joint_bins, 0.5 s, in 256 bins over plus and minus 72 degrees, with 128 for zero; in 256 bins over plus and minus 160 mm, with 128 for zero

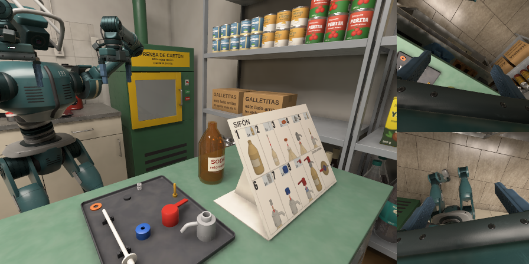R joints 143 47 -104 118 -47 97 -111, 305 -174 337, 0 0 -100, 0 -100 0, 110. L joints 135 35 -104 100 -52 97 -118, 392 135 342, 0 0 -100, 0 100 0, 110. Torso joints 393. Base. Camera 1113 -459 382, -47 84 -29, 87 49 1

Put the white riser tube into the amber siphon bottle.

128 128 128 128 128 128 128 255 128 128 128 128 128 128 128 255 128 201 156 129
